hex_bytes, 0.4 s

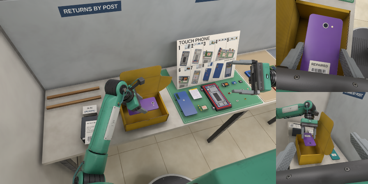R 413 483 443, -99 7 9, 5 -43 90, 110. L 47 696 434, 55 82 15, 28 -1 -96, 72. Base. Camera 1642, 3 81 59, 100 -4 0

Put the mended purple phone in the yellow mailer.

8008008008008008000008597C986C800800800619800800800
